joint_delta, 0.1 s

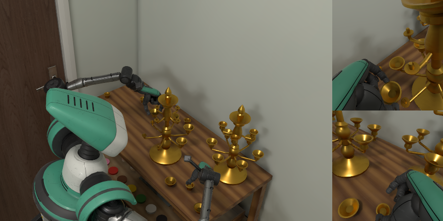R joints 88 58 -73 113 97 -51 24, 492 -51 74, -28 42 -86, 81 59 2, 29, tips 15 16 124, 15 78 125, 6 44 75, -10 40 66, -21 39 60. L joints 114 92 -80 123 92 -67 37, 483 303 174, 2 -26 -96, -100 2 -3, 28, tips 15 -17 124, 15 -75 125, 6 -45 64, -10 -42 57, -22 -41 52. Torso joints 156. Base. Camera -166 -1066 1336, 36 71 -61, 90 -44 4

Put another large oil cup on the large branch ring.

R500501500501500500500499t500500500i500499499m500500500r500500500l500500500 L500505502512500499507485t500492499i501508499m500500500r500500500l500500500 B500500500
